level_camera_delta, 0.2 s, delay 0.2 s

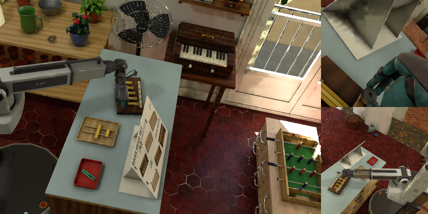R 6 1516 1292, 0 100 -1, 20 -1 -98, 17, tips 8 32 121, 24 65 123, 6 62 123, -8 28 66, -17 31 57. Base. Camera 1584, 11 75 65, 99 -14 0

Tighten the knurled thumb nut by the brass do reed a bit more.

R502500501500500501501t500499500i500501500m500501500r500500501l500500500 B500500500
